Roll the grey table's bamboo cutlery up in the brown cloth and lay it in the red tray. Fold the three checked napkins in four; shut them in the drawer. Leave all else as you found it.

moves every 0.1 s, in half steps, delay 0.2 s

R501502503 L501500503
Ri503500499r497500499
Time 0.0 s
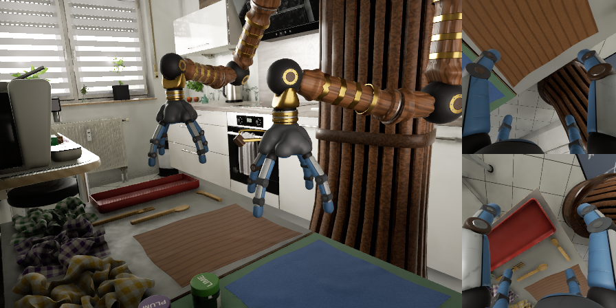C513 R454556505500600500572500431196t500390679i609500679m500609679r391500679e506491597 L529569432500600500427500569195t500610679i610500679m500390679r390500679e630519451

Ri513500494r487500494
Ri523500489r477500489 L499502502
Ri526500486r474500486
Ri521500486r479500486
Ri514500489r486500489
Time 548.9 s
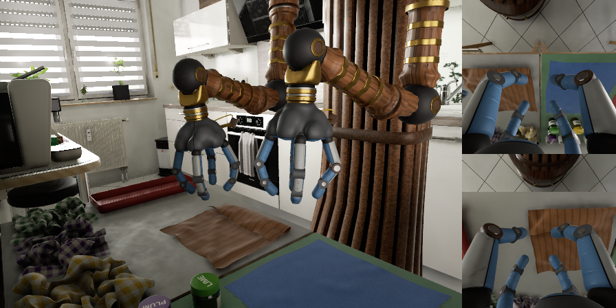C513 R481565446509599507486508401076t500452679i548500679m500548679r452500679e539513525 L531556407490599493598509485069t500544679i545500679m500455679r456500679e624520464

R500498490497500503500t500498500i502500500m500502500r498500500 L532504521488500516500
R501498488t500493500i507500500m500507500r493500500 L534508524488500516500
R501498486497500503500t500498500i502500500m500502500r498500500 L535510526486500516500e578484517
R501498484t500493500i507500500m500507500r493500500 L535510526486500516500
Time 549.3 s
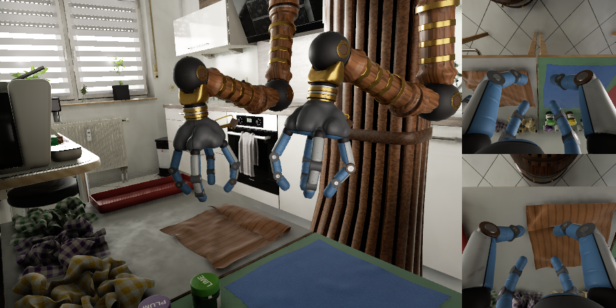C513 R480565443506600505486506401087t500447679i553500679m500553679r447500679e539512524 L537556410479597485597518484070t500544679i545500679m500455679r455500679e641519469

R504498482498500502500t500498500i502500500m500502500r498500500 L535512526488500518500
R504498482497500503500t500494500i507500500m500507500r493500500 L535514528488500518500
R504500482497500503500t500498500i502500500m500502500r498500500 L535514530488500516500
R504500482497500503500t500493500i507500500m500507500r493500500 L535514530488500516500
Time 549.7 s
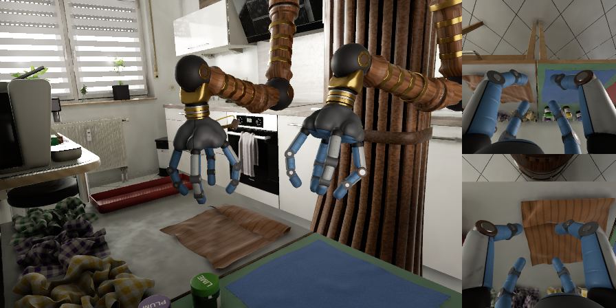C513 R480564439504600504486504401098t500441679i558500679m500558679r442500679e539512522 L545558415467591476594529481070t500544679i545500679m500455679r455500679e662514475

R504500480497500503500t500498500i502500500m500502500r498500500 L533516529486500517500
R506500481t500494500i507500500m500507500r493500500 L531518529486500517500
R506500481498500502500t500498500i503500500m500503500r497500500 L527518528488500518500
R504500480t500493500i508500500m500508500r492500500 L525520526488500516500
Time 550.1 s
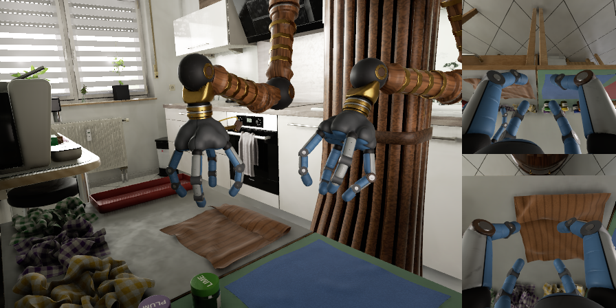C513 R481564434502600502486502401108t500436679i563500679m500563679r437500679e539511520 L552561420456584467590538478070t500544679i545500679m500455679r455500679e681505482

R506502481498500502500t500498500i502500500m500502500r498500500 L524522523488500516500
R508504481t500494500i507500500m500507500r493500500 L522524523488500516500
R508506481t500498500i503500500m500503500r497500500 L519528525489500514500
R508510479t500493500i508500500m500508500r492500500 L518532522489500514500
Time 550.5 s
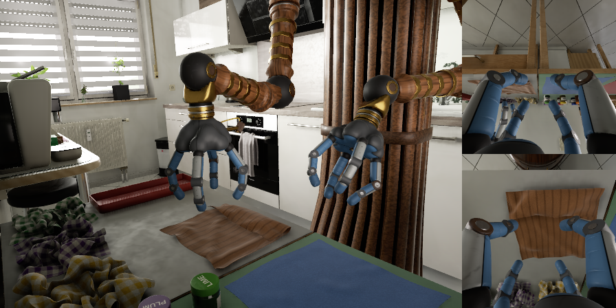C513 R482564429501600501485501401119t500430679i569500679m500569679r431500679e539510517 L557565425447574460585547475070t500544679i545500679m500455679r455500679e692495490

R508512479t500498500i502500500m500502500r498500500 L518536522489500514500
R508510483t500493500i507500500m500507500r493500500 L516534520491500514500
R507508485t500497500i503500500m500503500r497500500 L512528519491500512500
R507508487t500492500i508500500m500508500r492500500 L507522514494500509500
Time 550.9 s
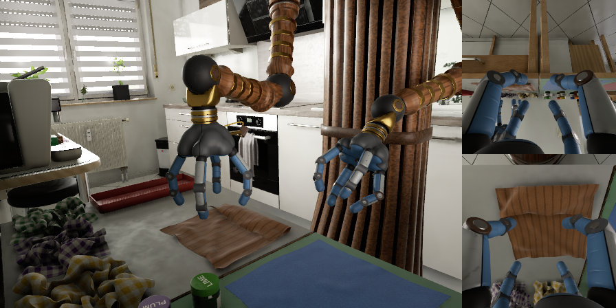C513 R484566424500600501486501401131t500425679i575500679m500575679r425500679e538508514 L560571429439565454579554470070t500544679i545500679m500455679r455500679e694490502

R504506493t500489500i511500500m500511500r489500500 L506516511497500505500
Rt500484500i516500500m500516500r484500500 L505510507
R502500502t500486500i515500500m500515500r485500500
Ri509500499
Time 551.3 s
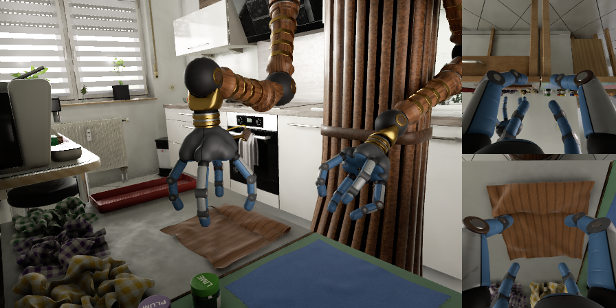C513 R485567420500600501486501401152t500414679i586500680m500586679r414500679e538507511 L562576432435558451575558468070t500544679i545500679m500455679r455500679e691487512

Rm500504499
hold
hold
R501506504t500505499i497500500m500498500r501500499
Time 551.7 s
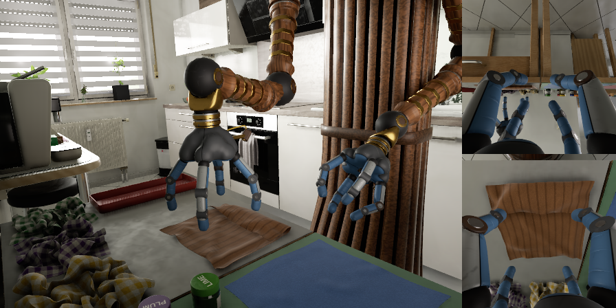C513 R485567420500600501486501401175t500403679i597500679m500597679r403500679e538507512 L562576432435558451575558468070t500544679i545500679m500455679r455500679e691487512

R501510504i495500500m500495500r503500499
R501516504t500504500r504500500
R503520505t500499501i497500501m500497501
R503524505t500504501i491500501m500492501r509500501
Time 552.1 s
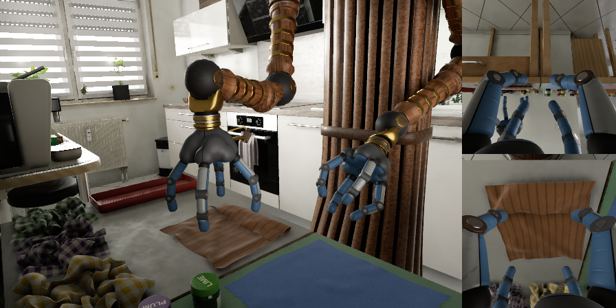C513 R485569420500600501486501401168t500407679i594500679m500594679r405500679e538507512 L562576432435558451575558468070t500544679i545500679m500455679r455500679e691487512

R503526505t500499500i499500500m500499500r501500500
R502528502t500504501i493500501m500492501r507500501
R502528502t500499499i504500499m500503499r498500499
R502524502
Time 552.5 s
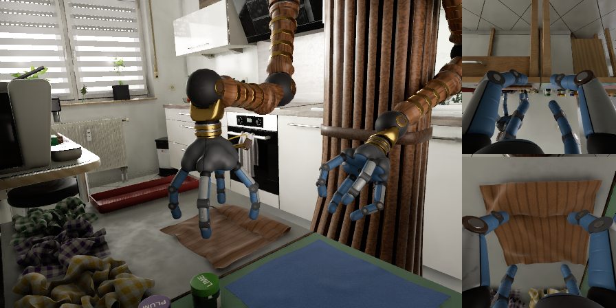C513 R485574421500600501486501401162t500408679i589500679m500589679r410500679e538507513 L562576432435558451575558468070t500544679i545500679m500455679r455500679e691487512

R501520504i505500499m500505499r496500499
R501516504r498500500
R500510502
R500506502
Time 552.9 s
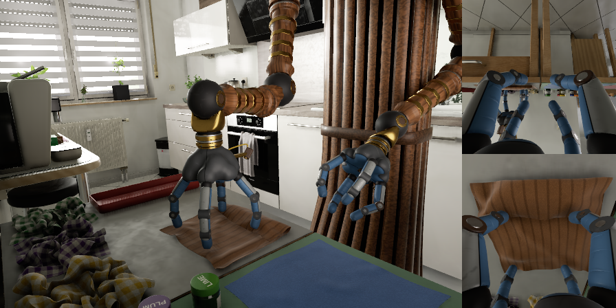C513 R486579421501600501486501401164t500408679i591500679m500591679r409500679e538508513 L562576432435558451575558468070t500544679i545500679m500455679r455500679e691487512

hold
hold
hold
hold
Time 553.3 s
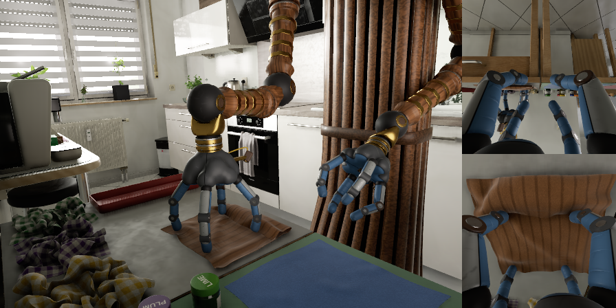C513 R485581421500600501486501401165t500408678i592500679m500592679r408500679e538508513 L562576432435558451575558468070t500544679i545500679m500455679r455500679e691487512

hold
R502502502
R502506502
R502506502
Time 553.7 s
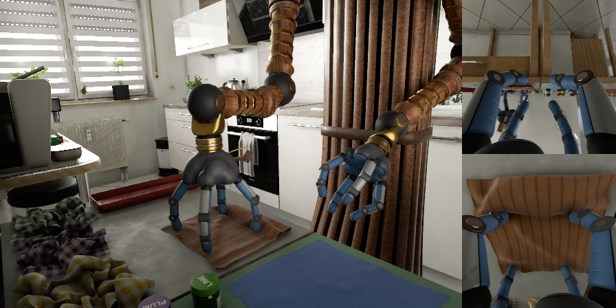C513 R485581421500600501486501401165t500408678i592500679m500592679r408500679e538508513 L562576432435558451575558468070t500544679i545500679m500455679r455500679e691487512

R501506504
R501506504
hold
hold
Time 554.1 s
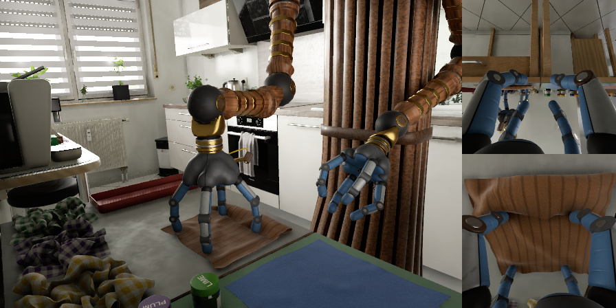C513 R486581421501600500486500401165t500408678i592500679m500592679r408500679e538508513 L562576432435558451575558468070t500544679i545500679m500455679r455500679e691487512

R499506506500504500500
R496506509500512500500
R495506513502520500500
R493504515500522500500
R493506515500522500500i499501501m500499501r500499500
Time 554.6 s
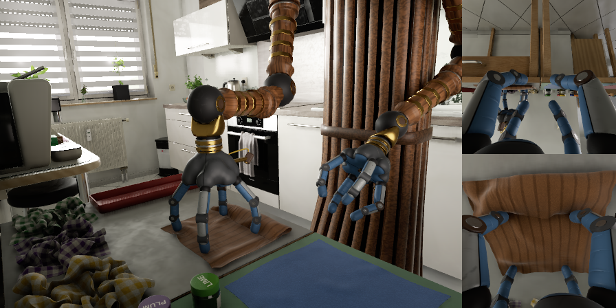C513 R485581421500600500480500402165t500408678i593499678m500593678r408501679e538508513 L562576432435558451575558468070t500544679i545500679m500455679r455500679e691487512

R493506515502524500500m500499501
R493506515500526500500
R491506514500526500500m499498500
R493506515502528500500i497501500
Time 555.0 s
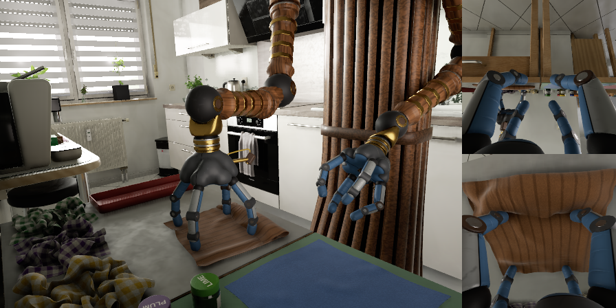C513 R483581423500600500463500407166t500408678i594499679m501594679r408500679e539508514 L562576432435558451575558468070t500544679i545500679m500455679r455500679e691487512

R493506515502528500500i497501501m499499500
R493506515502528500500
R492508517502530500500i497502500m498499500
R492508517500530500500i496502500
